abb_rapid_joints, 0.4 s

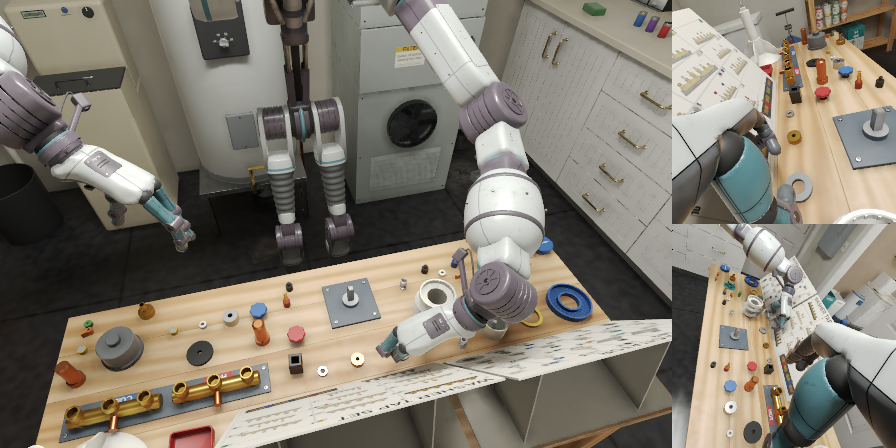R joints -33 104 26 117 116 -39 -38, 528 -355 332, 0 1 -100, 53 85 1, 119, tips 21 -14 152, 30 130 154, 6 130 155. L joints 59 26 -59 60 93 -70 -53, 717 84 60, -25 -7 -96, -25 97 0, 27, tips 24 -25 133, 25 -92 135, 8 -54 93. Torso joints 564. Camera 1079 -138 835, -68 15 -72, 23 97 -2
T_ROB_R: MoveAbsJ [-32.8,103.9,25.8,116.8,116.2,-38.5,-38.2], vmax, fine, tool0;
T_ROB_R: g_MoveTo 119.0;
T_ROB_R: Set_thumb [21.3,-13.6,151.9];
T_ROB_R: Set_index [29.9,129.6,153.6];
T_ROB_R: Set_middle [5.8,130.3,154.5];
T_ROB_L: MoveAbsJ [58.7,25.5,-58.5,60.3,93.1,-69.6,-52.8], vmax, fine, tool0;
T_ROB_L: g_MoveTo 27.4;
T_ROB_L: Set_thumb [23.8,-25.0,133.4];
T_ROB_L: Set_index [24.6,-91.6,135.0];
T_ROB_L: Set_middle [8.2,-54.1,93.0];
Set_torso [563.6];

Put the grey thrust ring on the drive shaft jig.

T_ROB_R: Set_thumb [21.2,-13.5,151.9];
T_ROB_R: Set_index [30.0,129.5,153.6];
T_ROB_R: Set_middle [5.7,130.2,154.5];
T_ROB_L: MoveAbsJ [58.0,25.2,-58.5,59.8,92.9,-69.1,-53.5], vmax, fine, tool0;
T_ROB_L: g_MoveTo 27.8;
T_ROB_L: Set_thumb [23.7,-24.2,133.0];
T_ROB_L: Set_index [24.2,-91.6,135.1];
T_ROB_L: Set_middle [8.5,-54.2,93.4];
